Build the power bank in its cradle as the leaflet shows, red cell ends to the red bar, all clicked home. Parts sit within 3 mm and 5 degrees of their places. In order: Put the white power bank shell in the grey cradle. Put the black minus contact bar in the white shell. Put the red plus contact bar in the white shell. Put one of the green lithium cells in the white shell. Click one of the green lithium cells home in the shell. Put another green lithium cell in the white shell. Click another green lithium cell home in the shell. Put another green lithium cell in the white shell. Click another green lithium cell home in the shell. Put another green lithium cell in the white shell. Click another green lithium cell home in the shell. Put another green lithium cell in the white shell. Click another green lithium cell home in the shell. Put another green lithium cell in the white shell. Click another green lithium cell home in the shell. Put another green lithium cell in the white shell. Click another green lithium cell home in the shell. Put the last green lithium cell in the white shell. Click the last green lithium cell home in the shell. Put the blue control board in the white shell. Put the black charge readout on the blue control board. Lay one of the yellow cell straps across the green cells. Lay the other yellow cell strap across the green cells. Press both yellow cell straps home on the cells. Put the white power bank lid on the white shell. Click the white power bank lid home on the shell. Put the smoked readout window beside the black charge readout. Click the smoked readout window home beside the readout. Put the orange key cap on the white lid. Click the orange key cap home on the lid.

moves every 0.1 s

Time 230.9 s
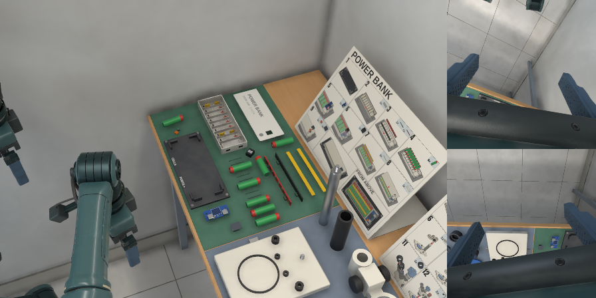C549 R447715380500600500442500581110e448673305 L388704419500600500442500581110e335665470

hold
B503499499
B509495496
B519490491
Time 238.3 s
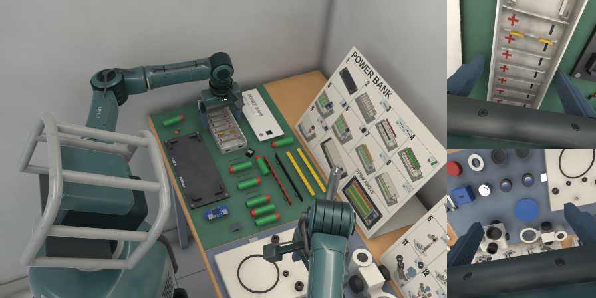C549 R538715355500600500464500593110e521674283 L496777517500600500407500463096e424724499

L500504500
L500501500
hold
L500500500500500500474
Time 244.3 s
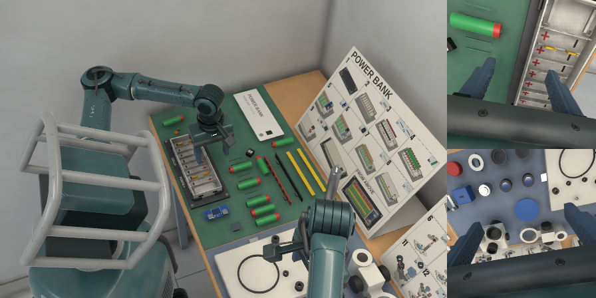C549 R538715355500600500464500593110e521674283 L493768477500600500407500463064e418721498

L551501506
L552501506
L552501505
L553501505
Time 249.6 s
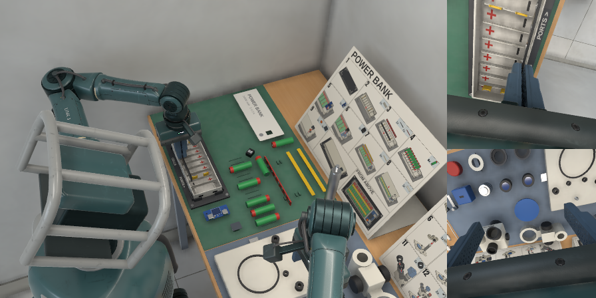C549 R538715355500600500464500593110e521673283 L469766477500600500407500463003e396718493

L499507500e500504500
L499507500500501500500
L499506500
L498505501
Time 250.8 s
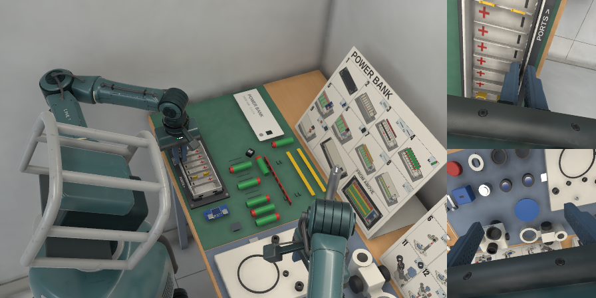C549 R538715355500600500464500593110e521674283 L468772477500600500407500463013e394718492

hold
hold
hold
hold
L506495500
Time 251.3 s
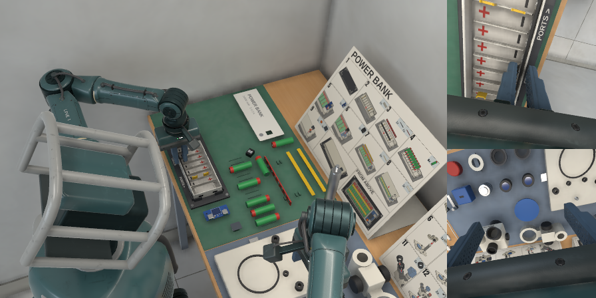C549 R538715355500600500464500593110e521674283 L468772477500600500407500463014e394718492

L514491500500500500526
L528492501
L541496501
L550499501
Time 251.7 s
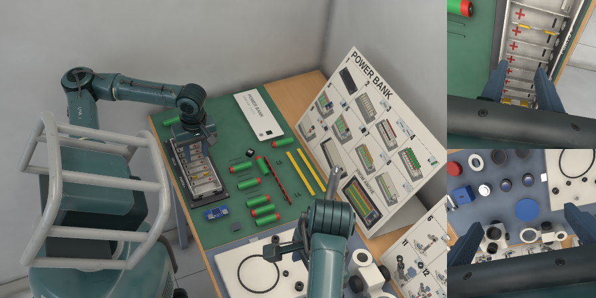C549 R538715355500600500464500593110e521674283 L482769478500600499407500463040e407720496

L554500501e558507509
L555501501e555504505
L555500502
L555500502
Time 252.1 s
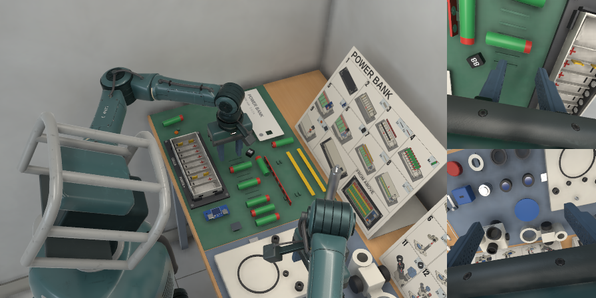C549 R538715355500600500464500593110e521674283 L505769478499600499407499463040e431723499

L554501501
L551501501
L545500502501500499500
L533500502
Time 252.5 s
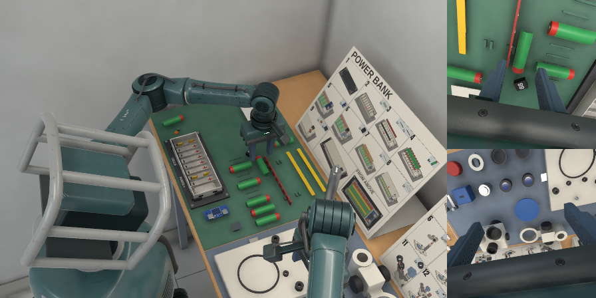C549 R538715355500600500464500593110e521674283 L525769479499600500407499463040e451724494

L522500502
L511500501
hold
hold
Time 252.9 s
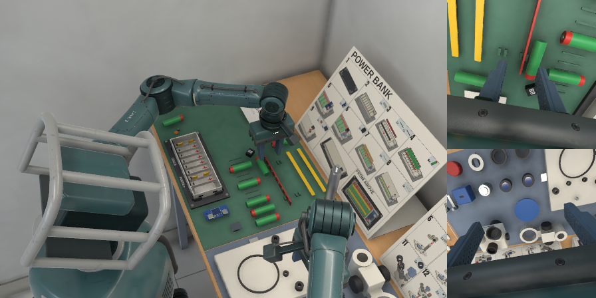C549 R538715355500600500464500593110e521674283 L530769479500600500407500463040e457724492

hold
hold
L503503490500500500478
L507506479
L511509469e517500492
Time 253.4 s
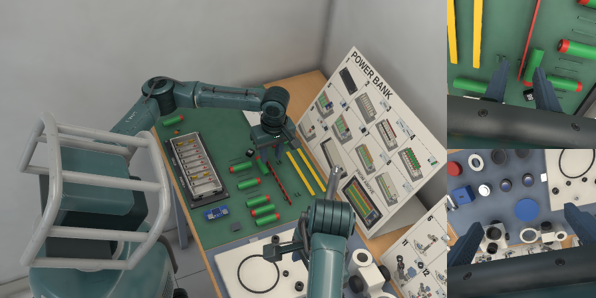C549 R538715355500600500464500593110e521674283 L531770475500600500407500463028e458725492

L512511466
L508512474
L504513486
L502508495
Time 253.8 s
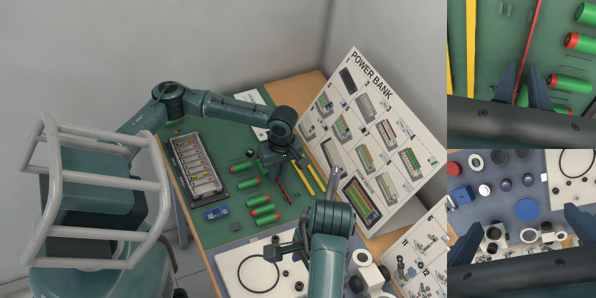C549 R538715355500600500464500593110e521674283 L534775464500600500407500463018e464727489

L501504498
L500501500
hold
L500500501500500500482
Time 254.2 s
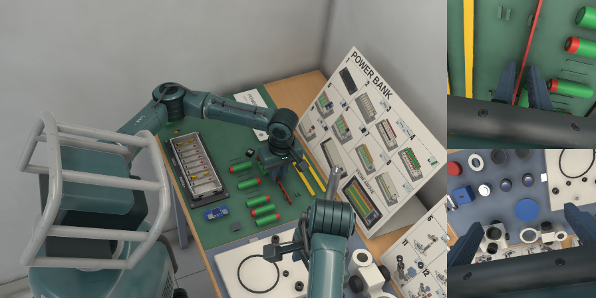C549 R538715355500600500464500593110e521674283 L535776464500600500407500463018e464727488

hold
hold
hold
hold
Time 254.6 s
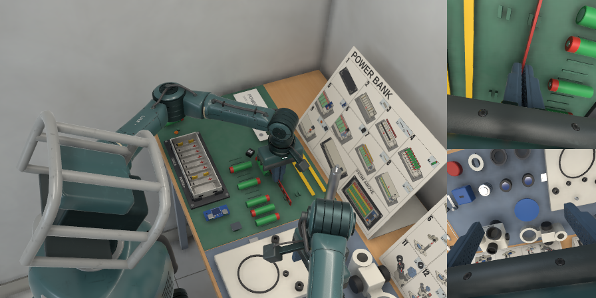C549 R538715355500600500464500593110e521674283 L535776464500600500407500463003e464727488

hold
L500498500
L500490500
L497481501
L487477504
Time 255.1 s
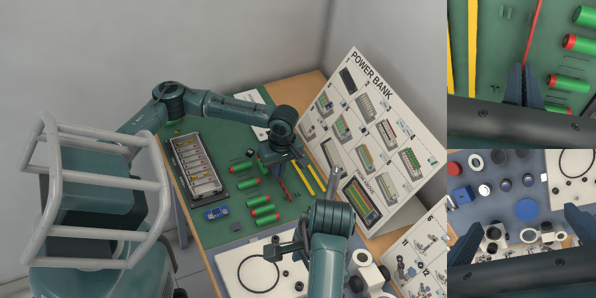C549 R538715355500600500464500593110e521674283 L534772464500600500407500463003e464726489

L475479509
L463485515
L454491518
L450496519
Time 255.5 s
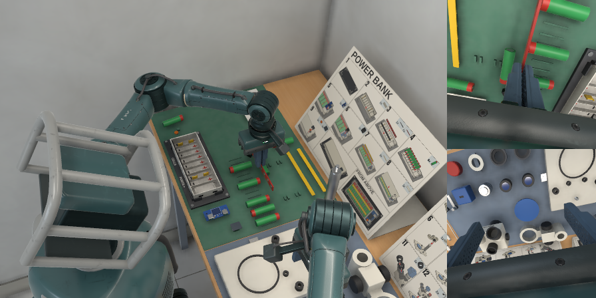C549 R538715355500600500464500593110e521674283 L520766469501600500407501463003e450723495

L449499519
L449501518
L450502518
L454502517
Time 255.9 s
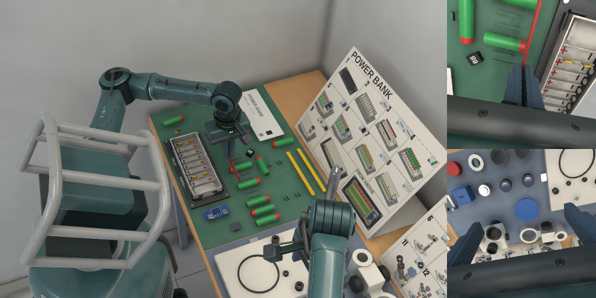C549 R538715355500600500464500593110e521674283 L498766477501600500407501463003e427723499

L460502515
L470502511
L481501507
L491500504
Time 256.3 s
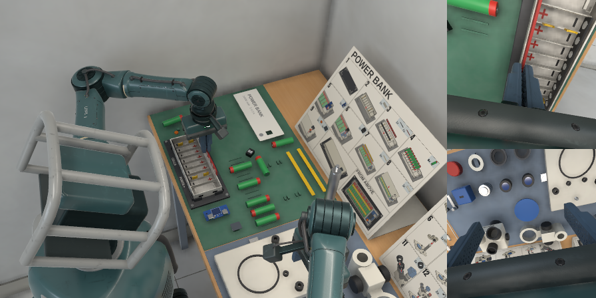C549 R538715355500600500464500593110e521674283 L485766482500600500407500463003e412721497

L497500502
hold
hold
L500503500
L500507500
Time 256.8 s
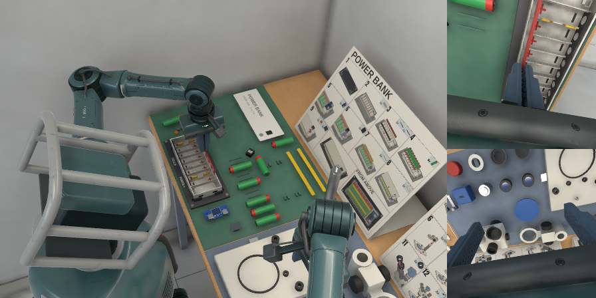C549 R538715355500600500464500593110e521674283 L484767482500600500407500463003e411721497

L500508500
L500507500
L501505502
L501503504
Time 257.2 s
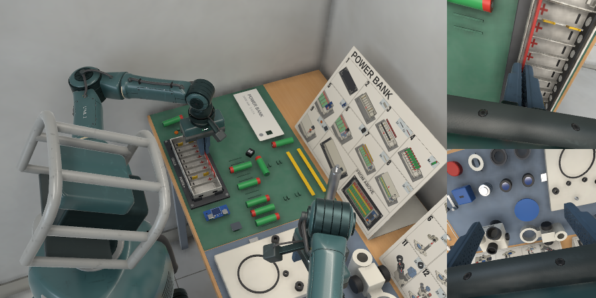C549 R538715355500600500464500593110e521674283 L484770483500600500407500463003e411721497

L501503503
L500504501
L500504500
L500504500
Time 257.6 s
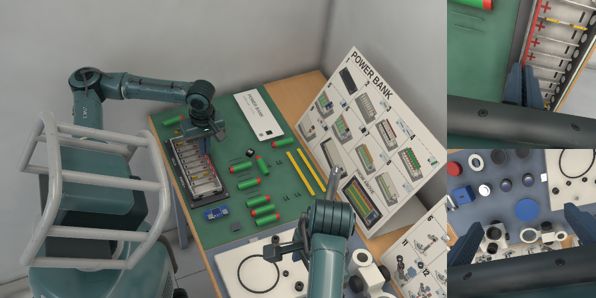C549 R538715355500600500464500593110e521674283 L484771483500600500407500464003e411721497

L500503500
L500501500500499500511
hold
L500500500500500500500
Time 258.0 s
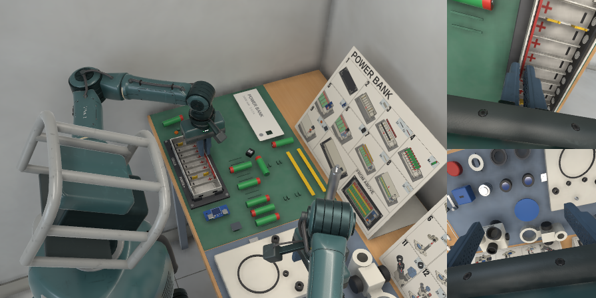C549 R538715355500600500464500593110e521674283 L484772483500600500407500463012e411721497

hold
hold
hold
L497496504
L494492509501499501500
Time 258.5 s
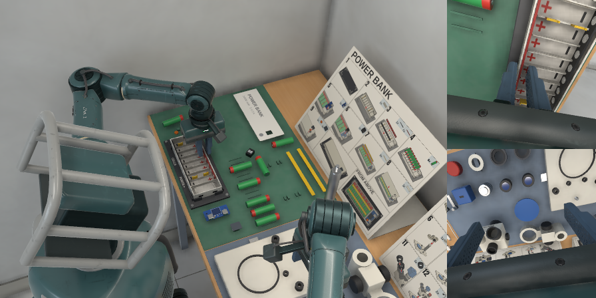C549 R538715355500600500464500593110e521674283 L484771484500600500407500463014e410721497

L487492518502498501500
L481495527503497502540
L476498535504496502540
L474499539505496503540
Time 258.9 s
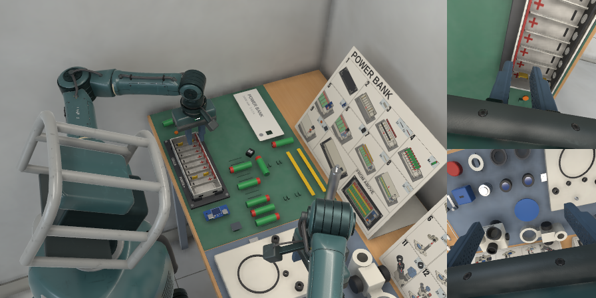C549 R538715355500600500464500593110e521674283 L476769494498600504409499459029e403720495

L472499540506496503540
L472499540506496503538
L475500536506496502500e484498494
L479500530505496502500e488501496
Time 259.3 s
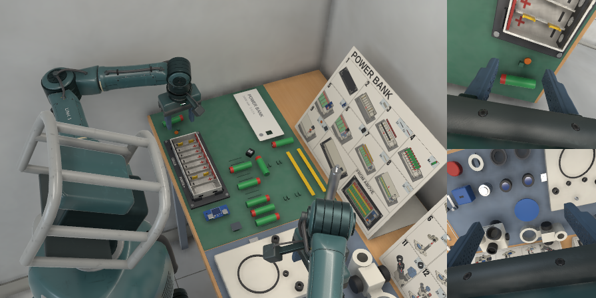C549 R538715355500600500464500593110e521674283 L465769511493599512411499454065e395718492

L485500522
L490500514502499501500
L495500507
L499500502501499500500
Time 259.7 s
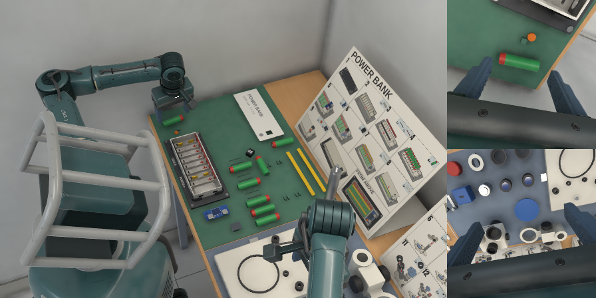C549 R538715355500600500464500593110e521674283 L460769518491599515412500452076e392718491

L500500500
hold
L500501501
L499509504500501500500
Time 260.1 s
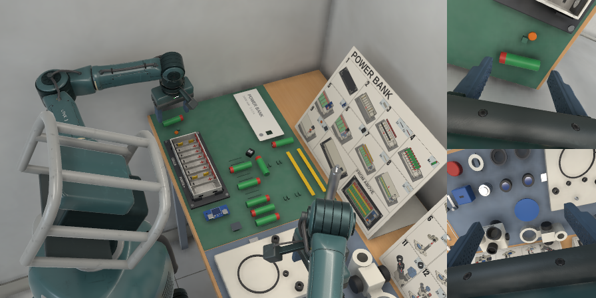C549 R538715355500600500464500593110e521674283 L460769518492598515413500451076e392718491

L498516506
L497518506
L498515504500501500500
L499509502
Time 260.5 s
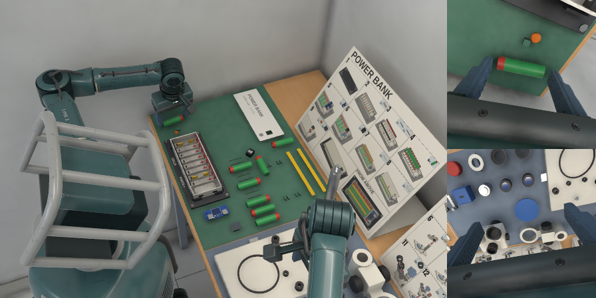C549 R538715355500600500464500593110e521674283 L459776520492598515412500452076e392718491

L500504501
L500501500
hold
L500500500500500500479
hold
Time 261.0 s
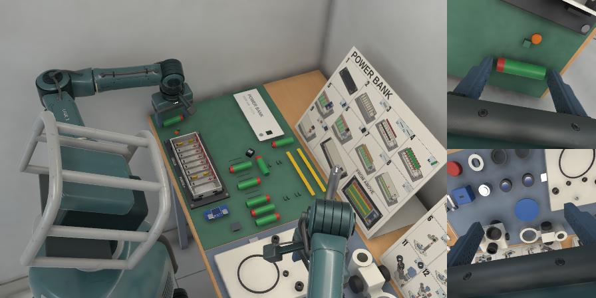C549 R538715355500600500464500593110e521674283 L459777520492598515412500452075e392718491

hold
hold
L500498500
L500491500
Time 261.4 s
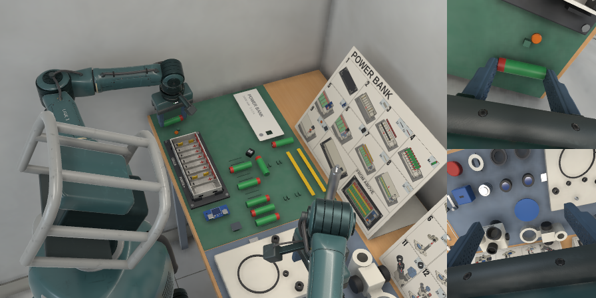C549 R538715355500600500464500593110e521674283 L459776520492598515412500452064e392718491

L501484498
L503482492499501500500
L507484484497502499500
L513488472495503498500
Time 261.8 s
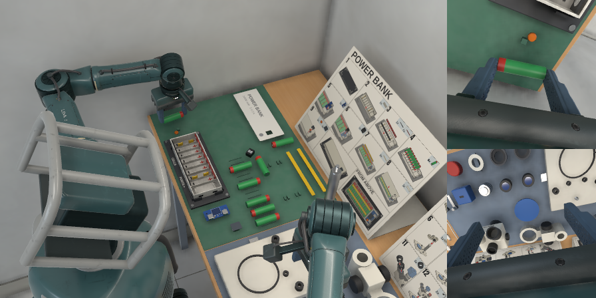C549 R538715355500600500464500593110e521674283 L460770517493599513411500454064e392718491

L517493463493505497500
L517497462492506497500
L514499467492506496500
L511500475494504497500
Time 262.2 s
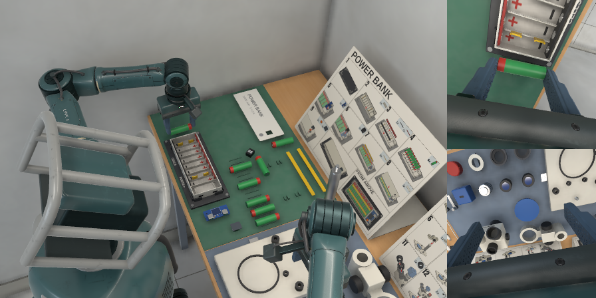C549 R538715355500600500464500593110e521674283 L467768502498600504408500461064e394718492

L507500483496502498500
L504500492498501499500
hold
L500500500
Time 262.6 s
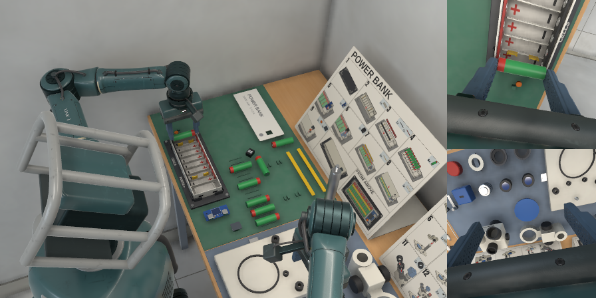C549 R538715355500600500464500593110e521674283 L469768498500600500407500463064e395718492

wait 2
L500504500
L500509500
L500509500
L500506500
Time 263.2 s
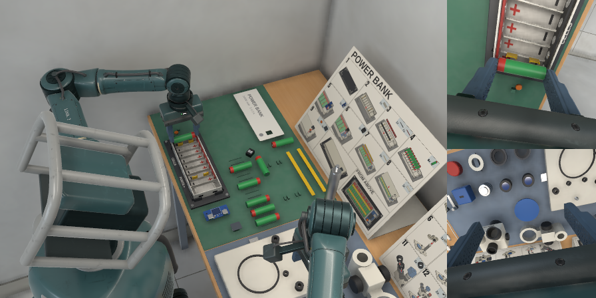C549 R538715355500600500464500593110e521674283 L469770498500600500407500463064e395718492

L500504500
L500503500500500500510
L500502500500500500509
hold
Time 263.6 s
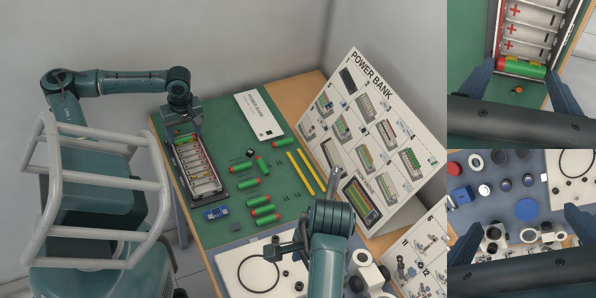C549 R538715355500600500464500593110e521674283 L469772498500600500407500463073e395718492

hold
L500499500
L500497500
L500494500
L500495498
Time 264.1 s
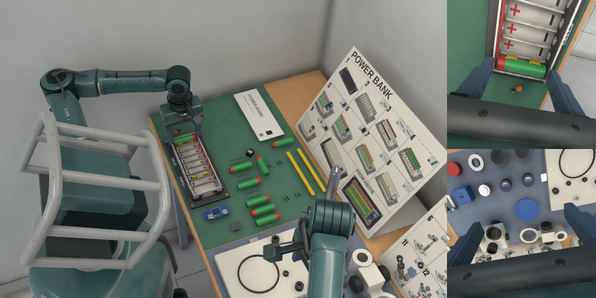C549 R538715355500600500464500593110e521674283 L469770498500600500407500463073e395718492

L501498497
hold
hold
L500500500500500500476
